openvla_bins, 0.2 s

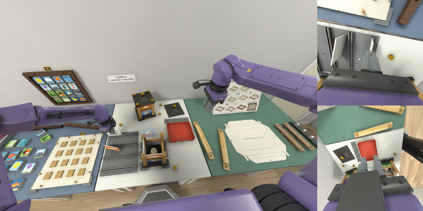R 242 9 530, 0 67 74, 9 74 -67, 22. L -305 175 697, 0 68 74, -10 -73 67, 2. Base. Camera 701, 0 -67 -74

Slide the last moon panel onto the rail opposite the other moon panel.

128 128 128 128 128 128 60 133 120 117 128 131 132 0 128 128 128
